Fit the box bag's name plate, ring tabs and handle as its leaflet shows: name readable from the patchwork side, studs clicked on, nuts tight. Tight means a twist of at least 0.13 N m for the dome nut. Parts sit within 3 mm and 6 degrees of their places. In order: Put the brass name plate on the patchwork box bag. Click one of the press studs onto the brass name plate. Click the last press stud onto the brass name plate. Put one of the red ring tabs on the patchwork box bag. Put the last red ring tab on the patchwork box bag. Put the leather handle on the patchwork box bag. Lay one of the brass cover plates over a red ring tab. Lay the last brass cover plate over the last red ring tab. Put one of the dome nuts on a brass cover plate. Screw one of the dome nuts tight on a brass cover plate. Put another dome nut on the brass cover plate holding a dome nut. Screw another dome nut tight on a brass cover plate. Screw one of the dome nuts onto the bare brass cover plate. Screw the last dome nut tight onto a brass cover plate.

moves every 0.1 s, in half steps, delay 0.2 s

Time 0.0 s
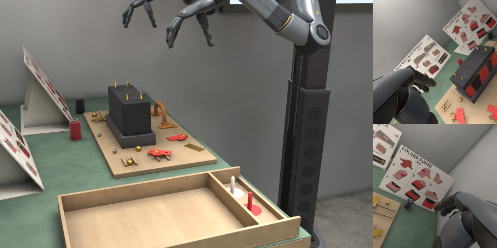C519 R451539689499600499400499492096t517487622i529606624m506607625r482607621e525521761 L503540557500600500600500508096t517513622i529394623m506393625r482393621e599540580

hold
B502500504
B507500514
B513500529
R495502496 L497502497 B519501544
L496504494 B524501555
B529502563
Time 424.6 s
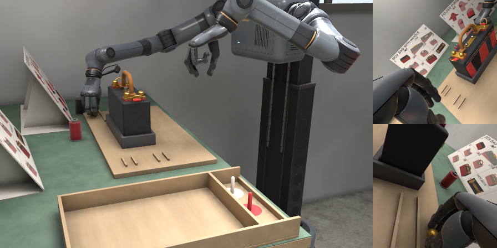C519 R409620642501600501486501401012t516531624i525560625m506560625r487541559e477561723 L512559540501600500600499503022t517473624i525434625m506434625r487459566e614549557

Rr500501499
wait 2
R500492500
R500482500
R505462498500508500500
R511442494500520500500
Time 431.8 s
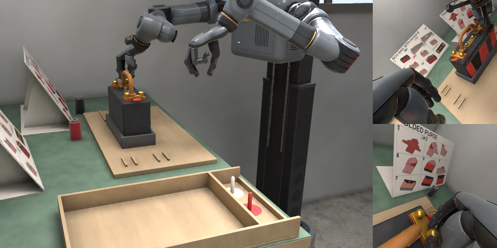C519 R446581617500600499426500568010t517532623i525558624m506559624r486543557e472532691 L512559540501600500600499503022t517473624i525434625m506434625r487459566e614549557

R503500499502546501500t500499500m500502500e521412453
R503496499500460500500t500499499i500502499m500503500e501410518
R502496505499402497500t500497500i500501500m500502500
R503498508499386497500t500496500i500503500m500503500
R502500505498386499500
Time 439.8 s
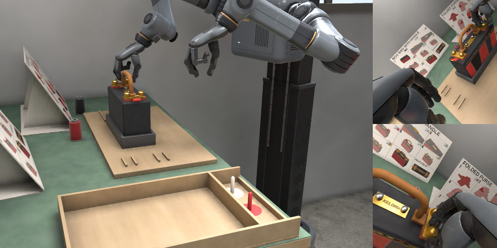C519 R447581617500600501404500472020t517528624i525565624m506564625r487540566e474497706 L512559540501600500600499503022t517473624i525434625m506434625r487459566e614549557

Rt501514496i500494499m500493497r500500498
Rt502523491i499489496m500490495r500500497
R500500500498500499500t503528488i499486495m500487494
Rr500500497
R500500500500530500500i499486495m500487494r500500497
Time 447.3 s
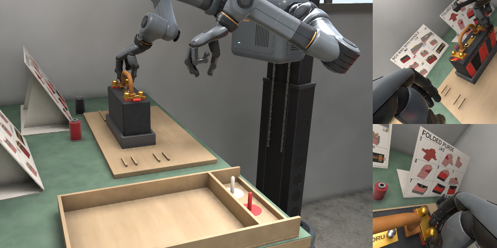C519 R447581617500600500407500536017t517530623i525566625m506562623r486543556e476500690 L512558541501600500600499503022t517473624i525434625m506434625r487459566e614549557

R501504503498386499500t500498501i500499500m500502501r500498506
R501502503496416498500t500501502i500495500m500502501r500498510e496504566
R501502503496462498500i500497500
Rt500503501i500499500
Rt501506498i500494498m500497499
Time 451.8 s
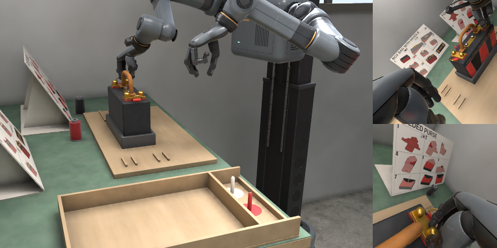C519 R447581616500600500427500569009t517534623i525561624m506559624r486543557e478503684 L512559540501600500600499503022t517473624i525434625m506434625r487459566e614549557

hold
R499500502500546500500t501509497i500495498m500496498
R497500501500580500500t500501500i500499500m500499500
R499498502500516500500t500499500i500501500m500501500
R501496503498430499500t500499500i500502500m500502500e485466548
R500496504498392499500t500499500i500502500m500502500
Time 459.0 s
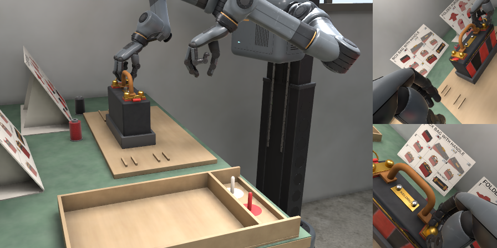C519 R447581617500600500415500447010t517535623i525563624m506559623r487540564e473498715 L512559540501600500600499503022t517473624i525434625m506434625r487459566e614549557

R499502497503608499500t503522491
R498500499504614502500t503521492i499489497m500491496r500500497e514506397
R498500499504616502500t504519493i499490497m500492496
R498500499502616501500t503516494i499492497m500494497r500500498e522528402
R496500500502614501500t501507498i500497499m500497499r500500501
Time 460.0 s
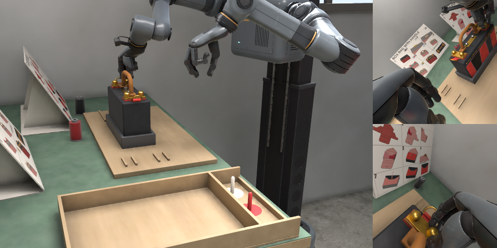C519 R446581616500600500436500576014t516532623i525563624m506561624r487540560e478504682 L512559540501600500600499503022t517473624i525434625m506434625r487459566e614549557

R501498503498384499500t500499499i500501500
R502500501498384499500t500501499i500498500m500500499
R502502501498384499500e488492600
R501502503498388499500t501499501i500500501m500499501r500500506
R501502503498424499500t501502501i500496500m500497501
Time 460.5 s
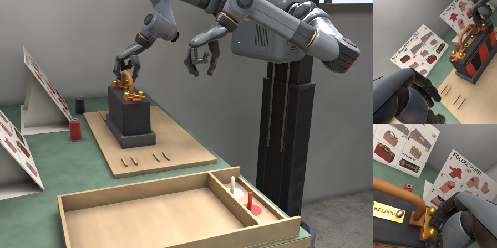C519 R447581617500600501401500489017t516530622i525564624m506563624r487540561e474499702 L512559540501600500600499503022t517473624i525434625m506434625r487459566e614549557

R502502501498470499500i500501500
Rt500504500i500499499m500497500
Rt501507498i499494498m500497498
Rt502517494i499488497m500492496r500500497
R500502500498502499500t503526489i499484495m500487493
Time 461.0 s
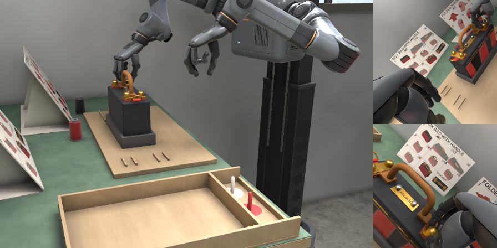C519 R446581617499600501415500447014t517532623i525565624m506560625r487540566e473498715 L512559540501600500600499503022t517473624i525434625m506434625r487459566e614549557

R500502500501538498500t503524490m500488494e502494470
R500502500503586499500r500500497
R498502499502610501500t503522491i499487496m500489495e509500407
R498500499502614501500t503521492r500500497
R498500499502614501500t503520492i499489497m500491496r500500497
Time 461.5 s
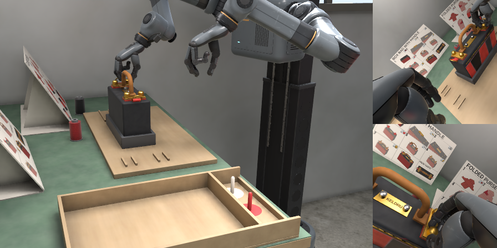C519 R447581617500600499401500487009t516535623i525561624m506559624r487540562e473498708 L512558540501600500600499503022t517473624i525434625m506434625r487459566e614549557

R498500499503612499500t503518493i499490497e521526400
R500500500503576499500t503517494i499491498m500493497r500501497
Rt503515495i499493498
Rt503514495m500494497
R499502502501500498500t503513496r500501499
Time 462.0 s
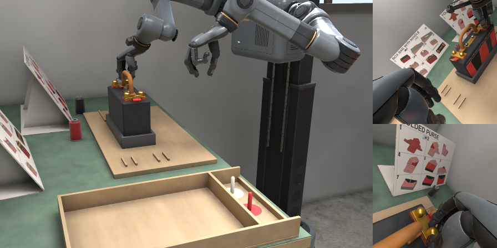C519 R447581616500600500426500568009t516534623i525561624m506559624r487541558e477502685 L512559540501600500600499503022t517473624i525434625m506434625r487459566e614549557

Rt502512496i499493498m500495498
Rt502514496r500501499
R499500502500504500500t502512496i500495498m500496498
R499500502500540500500t501505499i500498499m500498499
R498500499500578500500t500499500i500501500m500500499r500500501
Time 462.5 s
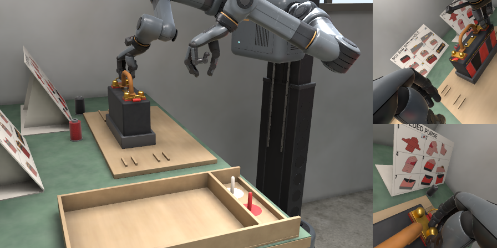C519 R447581616500600500427500568010t516533623i525561624m506558624r487542557e478503684 L512559540501600500600499503022t517473624i525434625m506434625r487459566e614549557

R498498499500530500500t500499500m500501500
R500496500500444500500t500499500i500502500m500502500e490472537
R501496503498396499500t500498500i500502500m500502500
R502498505499386497500t500497500i500503500m500503500e478462587
R501500503499384497500i500502500
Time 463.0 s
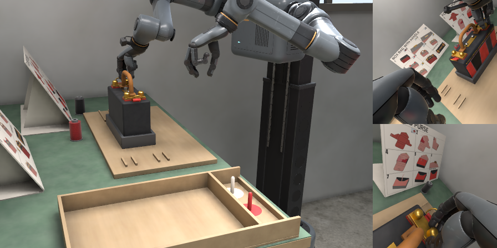C519 R446581616500600500428500569015t516531623i525563624m506561624r487542557e478504682 L512559540501600500600499503022t517473624i525434625m506434625r487459566e614549557

R502500501498384499500t500500499i500499500m500500499e482484602
R502502501498386499500t500501500i500499500m500501500r500498504
R502502501498388499500i500500501m500499500r500498509e493500593
R501502503496424498500t500503501i500496500m500497501
R501502503496470498500t500504500
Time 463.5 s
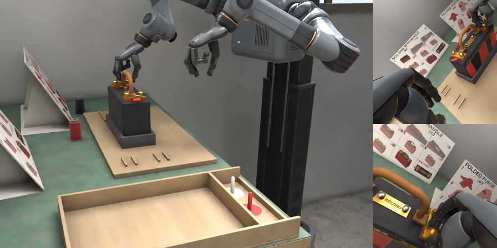C519 R446581617500600501405501468018t516529623i525564624m506563624r487541559e473498707 L512559540501600500600499503022t517473624i525434625m506434625r487459566e614549557

Rt500504500i500499499r500500502
R501502498500500500500t501504499i500496499m500499499
R502502501t502511496i499493498m500496497r500500498
Rt503519493i499489497m500492496r500500497
Rt503520492i499488496m500491495
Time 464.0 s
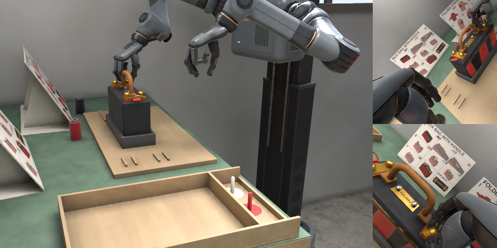C519 R446581617500600500415500447013t516533623i525563624m506560624r487540567e473499715 L512559540501600500600499503022t517473624i525434625m506434625r487459566e614549557

R500502500500504500500m500491496r500500497
R500502500501540498500t502513495i499491497m500494497r500500497
R501500498503584499500t502515495e505492430
R499500497503608499500i499491497r500500497
R498500499504616502500t502518493i499490497m500493497
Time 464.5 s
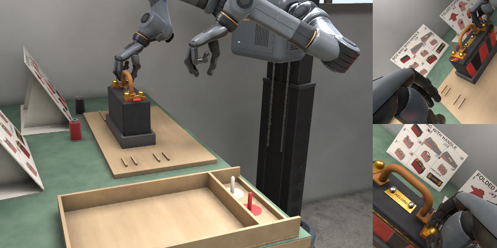C519 R447581617501600499406500466010t517534622i525562624m506559623r487540562e473499713 L512558541501600500600499503022t517473624i525434625m506434625r487459566e614549557

R498500499504616502500t503521492i499489497m500492497r500501497e518516396
R498500499502616501500t503519493i499491497
R498500499502616501500t502508498i500496499m500497499r500500499
R498500499503608499500t501500500i500501500m500501500r500499502e527540420
R499498502503536499500t500499500i500502500
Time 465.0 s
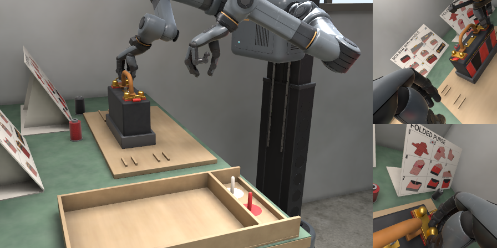C519 R447581616500600499426500567010t516534623i525561624m506559624r487541558e477502687 L512559540501600500600499503022t517473624i525434625m506434625r487459566e614548557

R499496502500444500500t500498500i500502500m500502500
R500496504498396499500t500498500i500502500m500502500
R502498505498386499500m500502499e478462587
R501500503498386499500i500499500m500501499
R502500501498386499500t501502500i500498500m500499500e483484600
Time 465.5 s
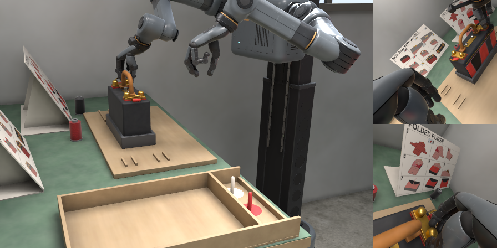C519 R447581617500600500414500552016t516530623i525564624m506562624r487540560e477502687 L512558541501600500600499503022t517473624i525434625m506434625r487459566e614549557

R502502501498386499500
R502502501498388499500t501500500i500501500m500501501r500500507e493500593
R501502503498424499500t501501501m500500501
R501502503498470499500t501509498i500496499m500497499r500500504
Rt502520493i499489497m500491496r500501498
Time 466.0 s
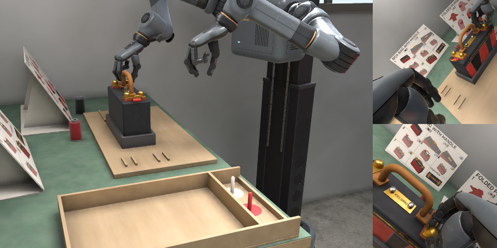C519 R447581617499600501412500452016t517531623i525564624m506562624r487540564e473498712 L512558541501600500600499503022t517473624i525434625m506434625r487459566e614549557

Rt504529487i499483495m500487494r500500497
Ri499485495r500500497
R500500500500504500500i499485495m500488495r500500497
R498500499501538498500t504525489i499486495m500489495
R498500499501584498500t503517494i499490497m500492497r500500497e505496432
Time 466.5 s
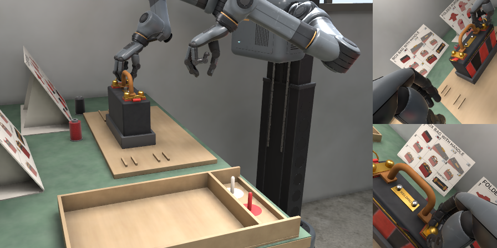C519 R447581617500600500415500447009t516536622i525563624m506560623r487540563e473499716 L512559541501600500600499503022t517473624i525434625m506434625r487459566e614549557

R499500497503610499500t503516494m500493497r500500497
R496500498504614502500t503518493e514506397
R496500498502614501500t503519493m500492497r500501498
R498500499502612501500t503520492r500501498
R500500500503576499500m500493497e518520436
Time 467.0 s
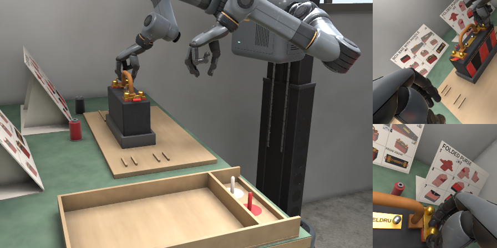C519 R447581616500600499408500539010t516535623i525562624m506559623r487541559e475500693 L512558540501600500600499504022t517473624i525434625m506434625r487459566e614549557

R499500502503530499500t503519493r500501499
R499500502r500501499
hold
R499500502498502499500t503516495i499492498m500494498
R497500501500538500500t501507498i500497499m500498499
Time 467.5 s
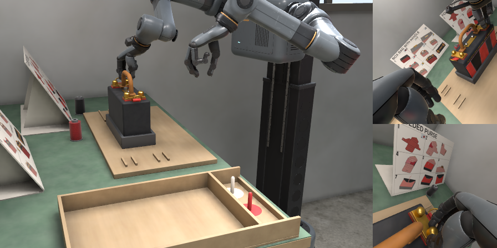C519 R447581616500600500427500568009t516535623i525562624m506559624r487542557e478503684 L512559540501600500600499503022t517473624i525434625m506434625r487459566e614549557

R497500501500578500500t500499500i500501500m500501500
R497498501500530500500m500502500
R499498502500444500500t500499500i500502500m500502500e490470537
R500496504498398499500t500499500i500502500m500502500
R502498505499386497500t500498499i500503500m500502499
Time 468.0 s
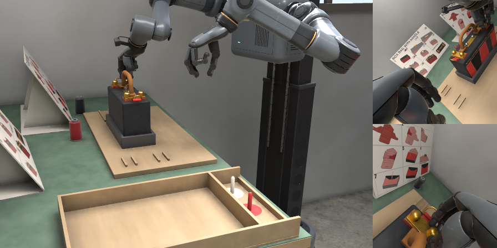C519 R446581616500600500443500582013t516532623i525563624m506562624r486542556e479507679 L512559540501600500600499503022t517473624i525434625m506434625r487459566e614549557

R503500503499384497500i500501500e479476596
R502502501498384499500t500501499i500497500m500499500
R502502501498384499500t500502500e489492602
R501502503498388499500t501498501i500501500m500501501r500498510
R503502503498424499500t501501501i500502501m500497501
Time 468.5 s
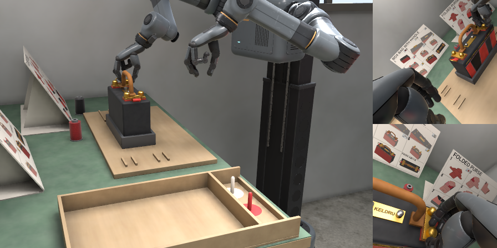C519 R446581617500600501401500489016t516530622i525564624m506563624r486542556e474499702 L512559540501600500600499503022t517473624i525434625m506434625r487459566e614549557

R502502501498470499500t500502501
R501502498498494499500i500501500r500500503
Ri500498499m500499499
Rt501513496i499493498m500494497r500500499
R502502501500504500500t503523491i499487497m500489495r500500497
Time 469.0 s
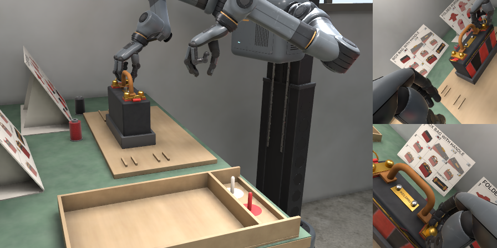C519 R446581617500600500415500447014t517532624i525565625m506560625r487540566e473499716 L512558541501600500600499503022t517473624i525434625m506434625r487459566e614549557

R500502500500540500500t503524489i499487496m500488494e501494468
R499502497501584498500t503523490i499487496m500487494r500500497
R499502497503608499500t503521492m500488495r500500497e507500407
R499500497502614501500i499489497
R498500499502614501500t503521492i499490497m500490495r500500497e518516396
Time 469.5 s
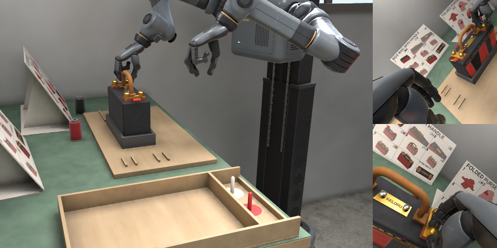C519 R447581617501600499401500486009t516535623i525562624m506559624r487540563e473499709 L512558541501600500600499503022t517473624i525434625m506434625r487459566e614549557

R498500499502614501500t503518494i499493498m500492496
R498500499502616501500t501508498i500497499m500497499r500500499
R498500499503608499500t500500499i500501500m500501500r500500502e527540422
R498498499501536498500t500499500i500501500r500500502
R499496502500444500500t500499500i500502500m500502500
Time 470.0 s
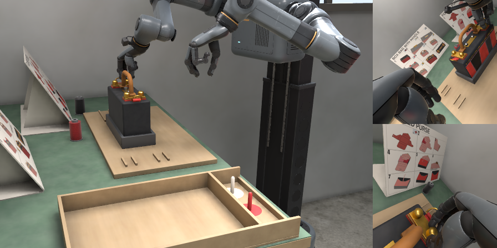C519 R447581616500600500442500581010t516533623i525562624m506558624r487540560e478505683 L512559540501600500600499503022t517473624i525434625m506434625r487459566e614549557

R500496504498396499500t500498500i500502500m500502500
R501498503498386499500t500498500i500503500m500503500e478462587
R501500503498384499500i500502500
R502500501499384497500t501500500i500498500m500500499e484480603
R502502501499384497500i500496500m500500499
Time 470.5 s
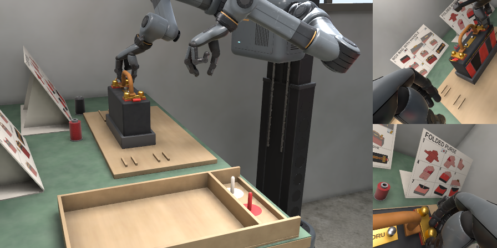C519 R446581617500600500405500532017t516530623i525565624m506562624r487540562e476501691 L512558541501600500600499503022t517473624i525434625m506434625r487459566e614549557

R502502501498388499500t501501500i500501500m500499500r500500505e492502595
R501502503496424500500t500504501i500502501m500497501
R501502503498470499500t500504500
Rt500501500i500501500m500501500
R501502498500500500500t501507497i500496499m500497498r500500499
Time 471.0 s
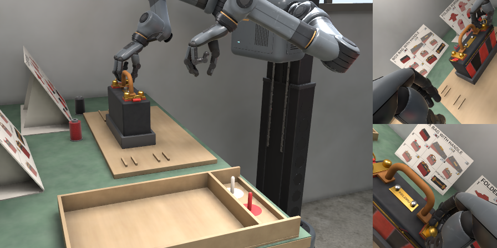C519 R446581617500600500415500448015t517531624i525566624m506561625r487540566e473499715 L512558541501600500600499503022t517473624i525434625m506434625r487459566e614549557

Rt502515495i499492498m500494497r500500497
R500502500498502499500t503522491i499489497m500489495
R500502500501538498500t504526489i499487496m500487494r500500497
R498502499503586499500m500488494r500500497e504496429
R497502497502610501500t503525489i499487495m500487494
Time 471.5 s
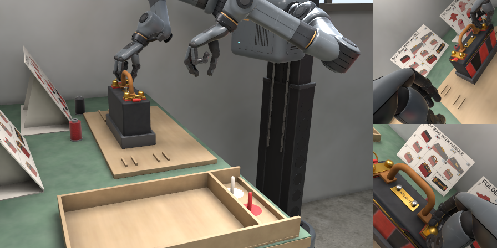C519 R447581617500600500413500451010t517535622i525563624m506560624r487540564e473499716 L512558541501600500600499503022t517473624i525434625m506434625r487459566e614549557

R497502497502614501500i499488496r500500497e515504399
R496500498502614501500t503524490i499489497m500489495r500500497
R496500498502612501500t504523491i499490497
R498500499502576501500t504521492i499491498m500490496r500501498
R499500502503530499500t503520493i499492498m500491496r500501498
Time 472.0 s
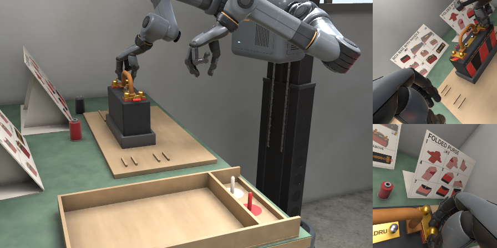C519 R447581616500600499413500549009t516535623i525562624m506559624r487540559e475500692 L512558540501600500600499503022t517473624i525434625m506434625r487459566e614549557

Rt503518493i499493498m500492496
Rt503517494r500501499
R499500502500502500500t502514495i500495498m500494497
R497502501500540500500t501506498i500498499m500498499e511512472
R497500501500582500500t499500500i500500501m500501500r500499500
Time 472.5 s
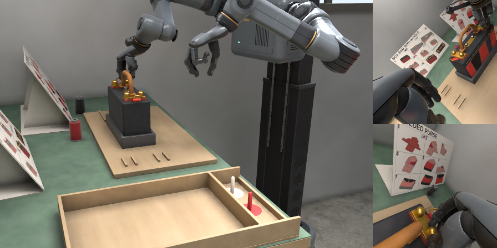C519 R447581616500600500427500568010t516534623i525562624m506559624r487542557e477504685 L512559540501600500600499503022t517473624i525434625m506434625r487459566e614549557

R497496501500570500500t500499500i500501500e518522455
R499492502500526500500t500499500i500502500m500502500e513494482
R499492502500466500500t501499500i500502500m500502500e502466514
R501494503498414499500t501497500i500504500m500504500e488450551
R500498504498390499500i500502500
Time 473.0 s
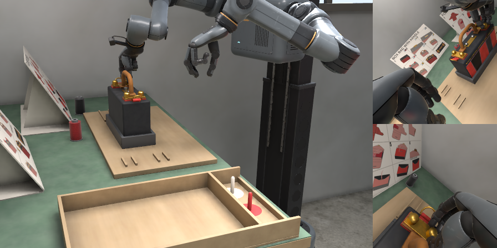C519 R446581616500600500458500591015t516531623i525564624m506562624r487541557e481507676 L512559540502600500600498503022t517473624i525434625m506434625r487459566e614549557

R503502503498386499500i500500499
R501502503499386497500i500498500
R502500501498384499500t500499500i500499500m500501500r500500505
R504502502498384499500i500501501r500500507
R504500502498388499500t500499500m500501500r500500507e492502595
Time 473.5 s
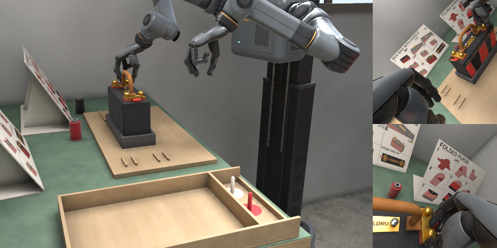C519 R446580617500600501401500511020t516529623i525565624m506565624r487541557e476497696 L512559541501600500600499503022t517473624i525434625m506434625r487459566e614549557

R502498501498424499500m500501500r500500505
R502498501498468499500
hold
hold
hold
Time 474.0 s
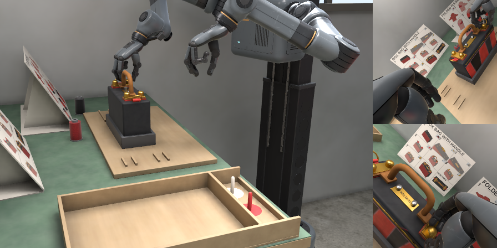C519 R447580617500600501416500446022t516528623i525567625m506566624r487541566e473497715 L512558541501600500600499503022t517473624i525434625m506434625r487459566e614549557

Rr500500501
R497502501i500499500
R496506500497502501500t501505499i500497499m500498499r500499500
R496506498t501503500i500496500m500496500r500499500
Rt500503501i500495500m500496501
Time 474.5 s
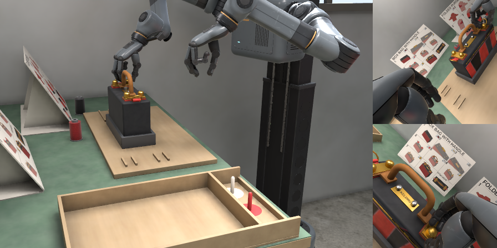C519 R446581617500600500415500447022t516528623i525566625m506566624r487541567e473498715 L512558541501600500600499503022t517473624i525434625m506434625r487459566e614549557

Rt500502501m500497501
Rt500497500i500495500m500495500
Ri500499500m500495500
Rm500495500
Rt500499500m500495500
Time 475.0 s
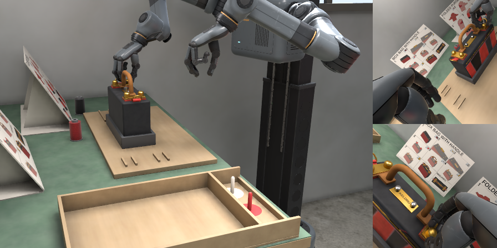C519 R446581617500600499415499447015t517529624i525562625m506560625r487540566e473498715 L512558541501600500600499503022t517473624i525434625m506434625r487459566e614549557

Rt501511498i499493498m500496498r500501499
Rt502523493i499487496m500491495r500500497
Rt504532487i499482493m500487491
Rt504529488r500500497
Rt504529488i499482494m500486493r500500497
R500502500501506498500r500500497
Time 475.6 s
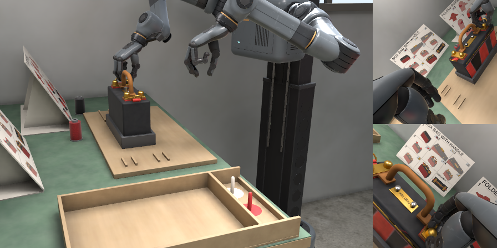C519 R446581617500600499415499447010t517532623i525560625m506556624r487540564e473498715 L512559540501600500600499503022t517473624i525434625m506434625r487459566e614549557

R502502501501524498500i499483493r500500497
R502504501503540499500
R500504500503546499500r500501497e503494460
R502504501502548501500
R502502501500546500500
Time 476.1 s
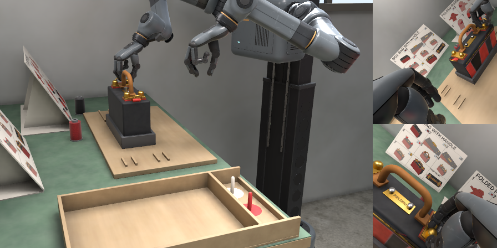C519 R446581617500600499408499462009t516532623i525559625m506556624r487540560e473498712 L512558541501600500600499503022t517473624i525434625m506434625r487459566e614549557

R500502500501546498500r500501499
R500502500503546499500
R500502500502546501500e509498456
R500502500500546500500i499484494r500501499
R500502500500546500500
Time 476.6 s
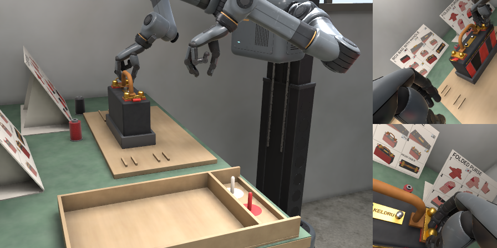C519 R446581617500600499400500505009t516532623i525559624m506556624r487542557e474498701 L512558541501600500600499503022t517473624i525434625m506434625r487459566e614549557

R500502500501546498500
R498502499501546498500
R498502499500546500500t507530487
R500502500500546500500
R498502499500546500500e511514461
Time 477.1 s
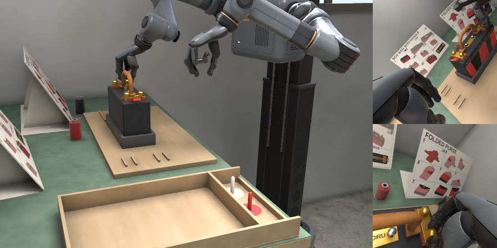C519 R446581616500600500411500546009t514532623i525558624m506556625r486543556e476500690 L512558541501600500600499503022t517473624i525434625m506434625r487459566e614549557

R498502499500546500500
R499502497500546500500t511530487
R497502497500546500500
R495502496500546500500
R495502496500540500500
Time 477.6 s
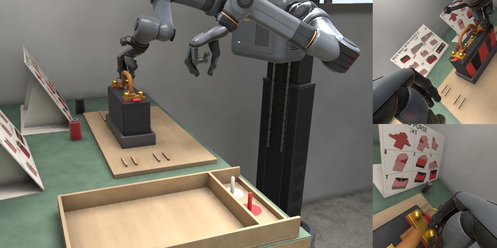C519 R446581617499600500439500580008t512532622i525558624m506555624r486543556e479505681 L512558541501600500600499503022t517473624i525434625m506434625r487459566e614549557

R495502498500522500500t512530488
hold
Rt513530487
hold
R498502499500500500500
